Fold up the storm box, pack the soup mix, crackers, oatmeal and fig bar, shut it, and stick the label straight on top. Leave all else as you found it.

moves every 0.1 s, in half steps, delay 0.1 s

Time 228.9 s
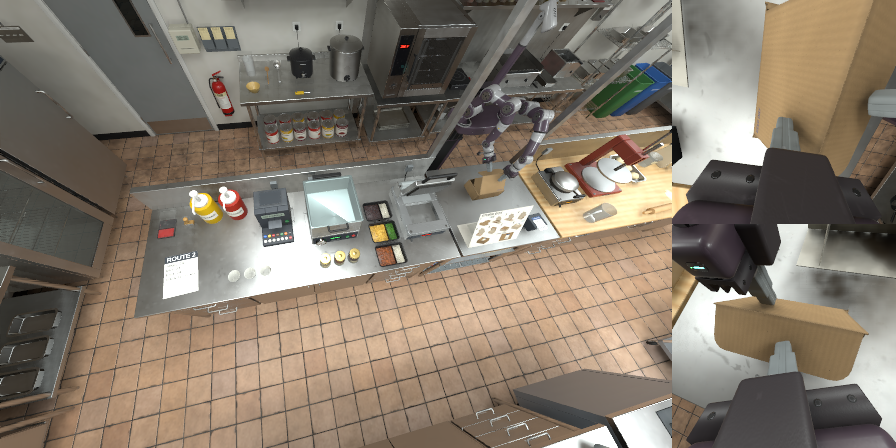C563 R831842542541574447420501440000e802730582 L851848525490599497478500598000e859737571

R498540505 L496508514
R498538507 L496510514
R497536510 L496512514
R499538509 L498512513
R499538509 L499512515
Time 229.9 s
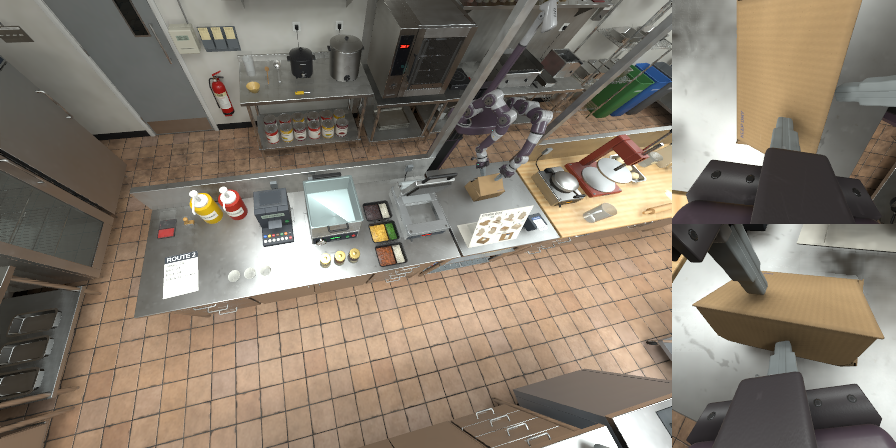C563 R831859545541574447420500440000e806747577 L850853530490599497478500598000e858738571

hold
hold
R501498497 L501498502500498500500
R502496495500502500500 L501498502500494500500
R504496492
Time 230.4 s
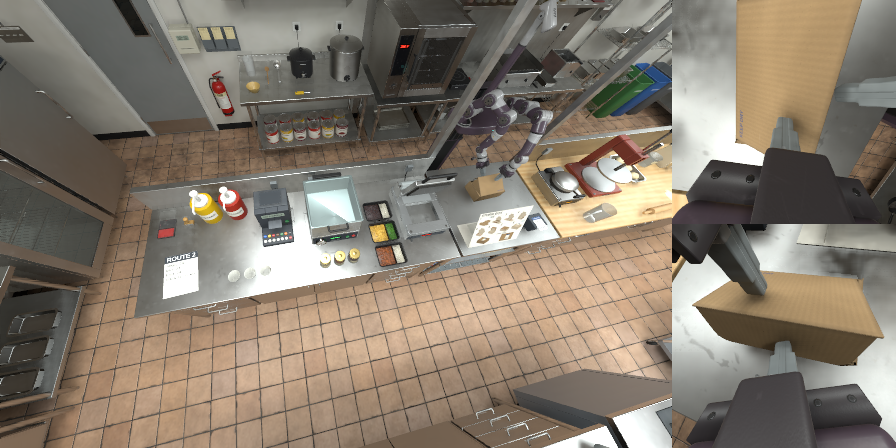C563 R831859544541574447420500440000e806747577 L850853531490599497476500597000e858738571

R504496492 L501496502
R505496490
R505498490
L499500503
R501498497
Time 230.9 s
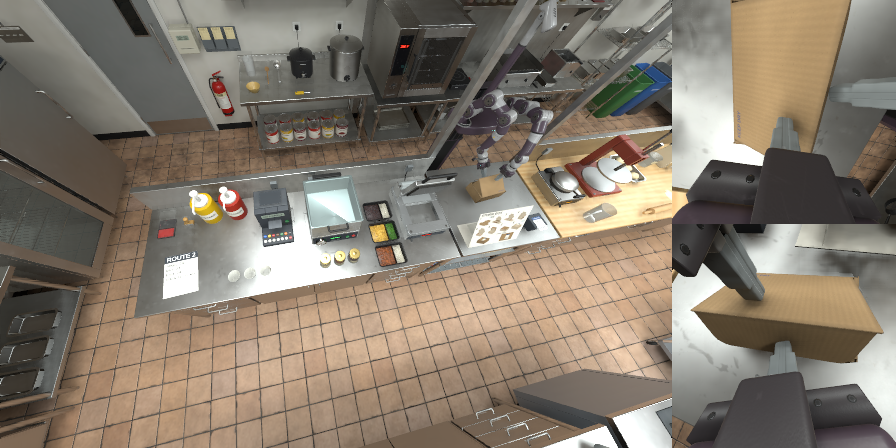C563 R832859542540575447420501440000e806746577 L850853530490599497475500597000e858738571

hold
hold
hold
L499504479488502489500
L499510454475504483500
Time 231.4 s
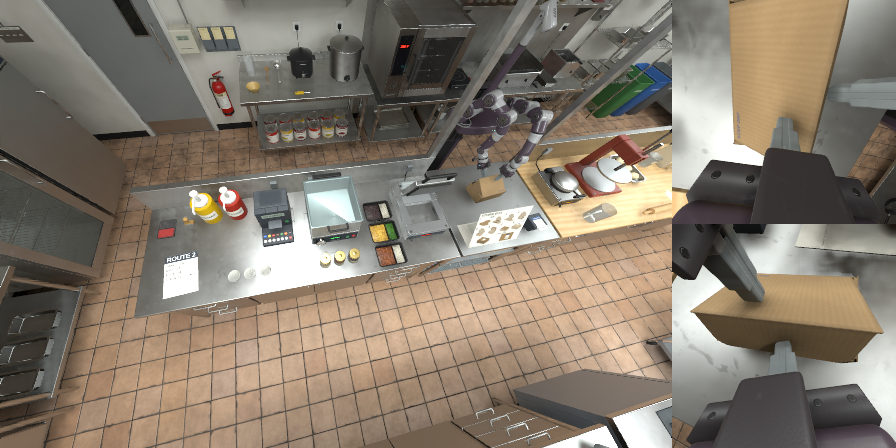C563 R832859542540574447420501440000e806746576 L850853530490599497475500597000e858738571

L494524428464506489500
L492534414461510497500
L495538411460510499500
L499536416460506501500
L501528428465500503500
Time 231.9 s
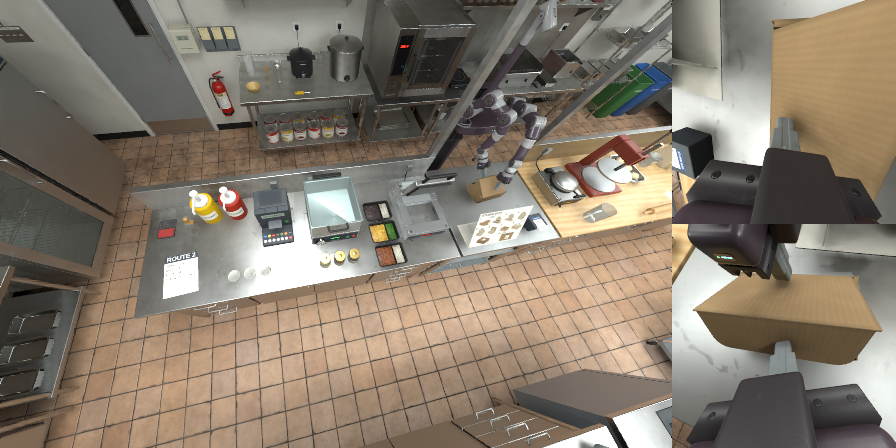C563 R832858541540574447420501440000e806746576 L849861510497594467482532593000e855747568

L500522445474496505500
L498520465486498503500
L498522482494502500500
L497522492497504499500
L497518499499504498500
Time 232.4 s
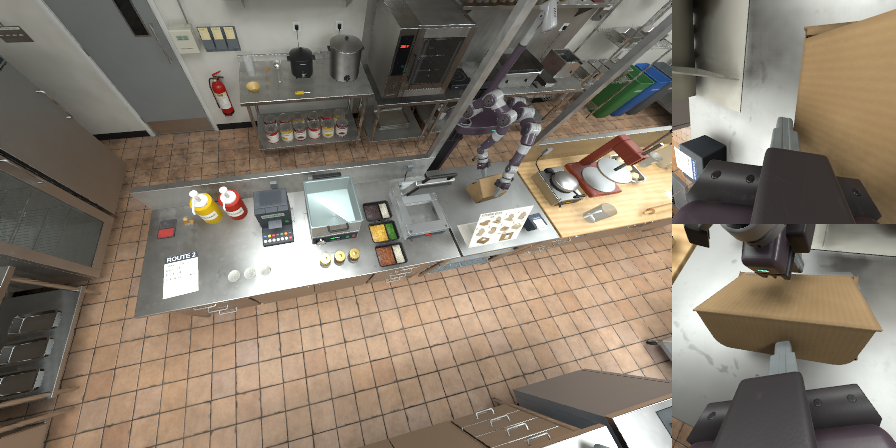C563 R832858541540574446420500440000e806746576 L849868500495589454481544588000e855759566

L498508501
hold
hold
R501498496500502500500 L499500504502500499500
R501498491500504500500 L499500504502498499500
R504496486
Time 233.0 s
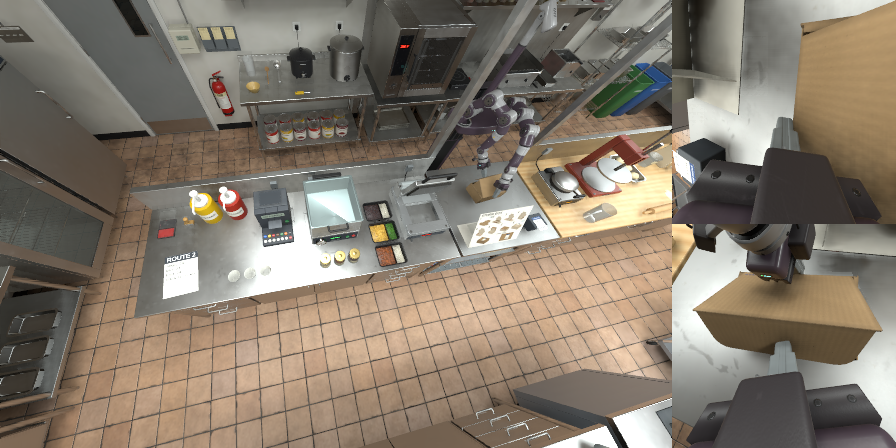C563 R832858541540574446420500441000e806746576 L848870499495589455483544588000e855761566

R504496486 L499498504497500499500
R503498484 L499498503496502499500
R504498486 L499498504496502499500
hold
L498500505499500498500
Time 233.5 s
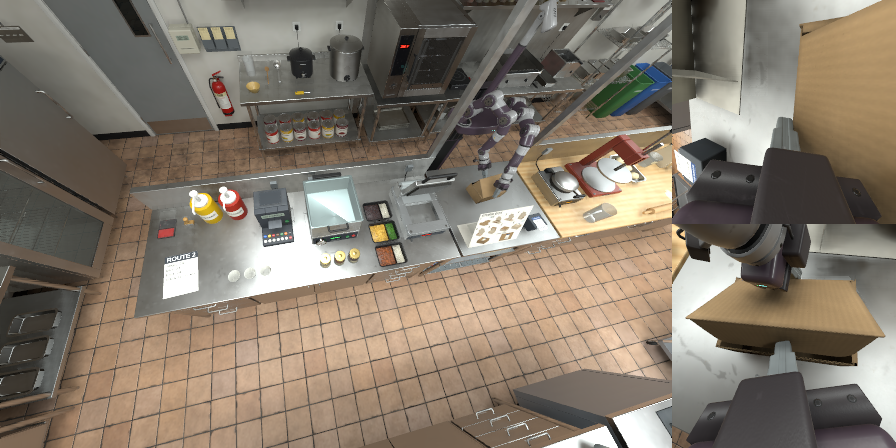C563 R832858538539574446419501442000e806746575 L848870499495588453483546587000e855761566

Le499518522
Le501518521
hold
hold
R499504498 L499498503495500498500
R497508497 L499498503489502499500
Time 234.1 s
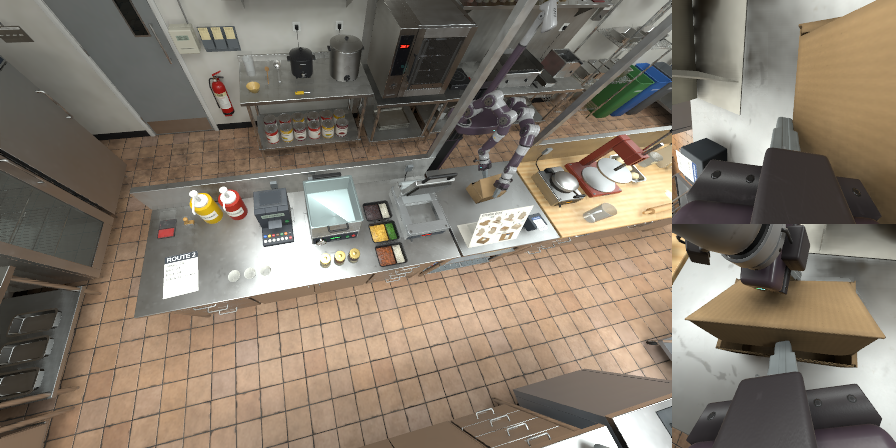C563 R833858538539574446419501442000e806746575 L848870499495588452483546587000e855761566

R496514501500502500500 L498498501487504498500
R496518506 L498498501484506497500
R497520510 L499498503484506497500
R497520510 L501498502484506497500
R498520511 L501498502484506497500
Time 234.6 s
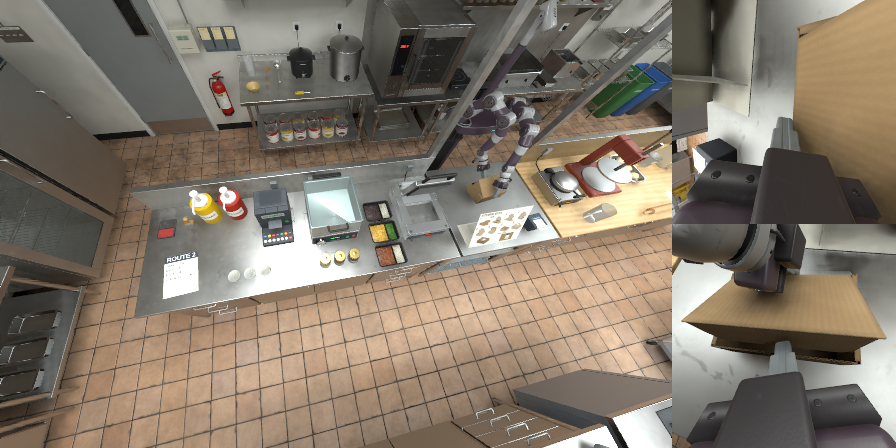C563 R832862539539574446418501442000e807750575 L848869499494581441487558581000e855761566

R496516514 L501498502484506497500
R493498522 L501498502490504497500
R491474524
R495448516
R502434499
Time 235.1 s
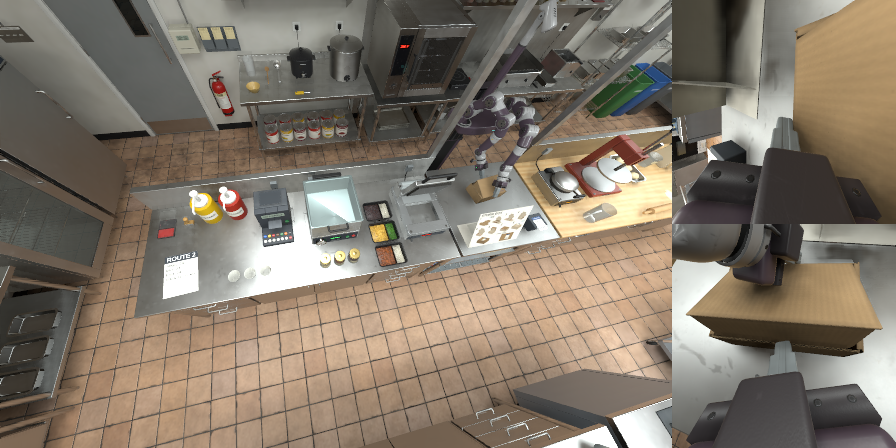C563 R830863543539574446418501442000e807750576 L848869499493575434491565575000e855762566

R508434480508502506500
R513446464514504510500
R520474447511502509500
R523502437
R515510457
